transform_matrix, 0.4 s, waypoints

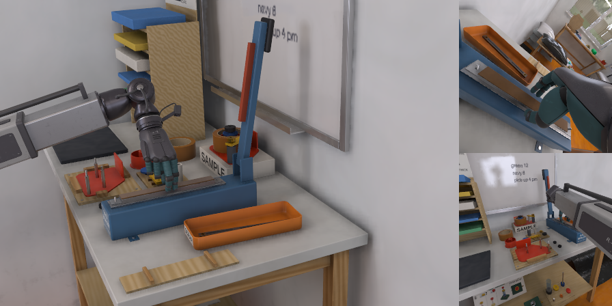R 553 -431 882, 1 -1 -100, -42 -91 0, 37, tips 15 21 122, 24 73 123, 7 73 123, -9 31 77, -18 33 68. Base. Camera -313 -1432 1444, 69 63 -35, 66 -75 -4
matrix: 0.907 -0.422 0.013 0.553 -0.422 -0.907 -0.006 -0.431 0.014 0.000 -1.000 0.882; gripper: 0.037; thumb: 0.015 0.021 0.122; index: 0.024 0.073 0.123; middle: 0.007 0.073 0.123; ring: -0.009 0.031 0.077; little: -0.018 0.033 0.068
base: 0.000 0.000 0.000

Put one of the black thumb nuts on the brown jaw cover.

matrix: 0.907 -0.422 0.012 0.553 -0.422 -0.907 -0.006 -0.431 0.014 0.000 -1.000 0.896; gripper: 0.038; index: 0.024 0.074 0.123; middle: 0.007 0.074 0.123; ring: -0.009 0.032 0.078; little: -0.018 0.033 0.071
